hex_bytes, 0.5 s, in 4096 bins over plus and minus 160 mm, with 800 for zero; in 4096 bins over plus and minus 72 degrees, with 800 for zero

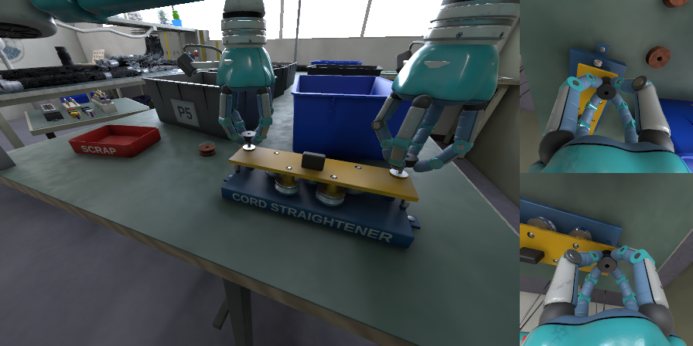R 193 121 228, -1 100 0, 62 1 -78, 21, tips 0 -16 122, 18 0 122, 0 18 122, -16 0 122. L -19 122 313, 2 100 -1, -65 2 76, 20, tips 0 17 122, 17 0 122, 0 -17 122, -17 0 122. Base. Head 22 32. Camera 211, 0 54 84, 100 0 0

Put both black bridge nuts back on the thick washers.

7FD801834800800800F3F800800800800800800800800800800800800807802830800800800F4A800800800800800800800800800800800800800800800800800
